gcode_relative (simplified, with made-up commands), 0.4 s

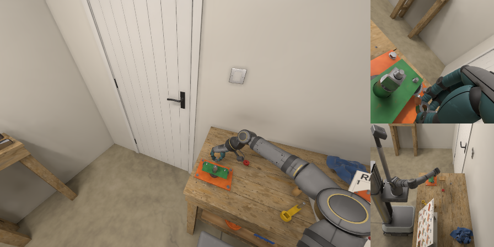R 486 201 75, 0 0 -100, -2 100 0, 10, tips 13 27 104, 20 51 105, 5 48 105. Base. Camera 20 193 644, 74 31 -60, 39 -92 0

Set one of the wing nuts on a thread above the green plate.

G91 G1 X-20.9 Y31.5 Z1.5 A0.0 B-0.4 C6.3 S0.0
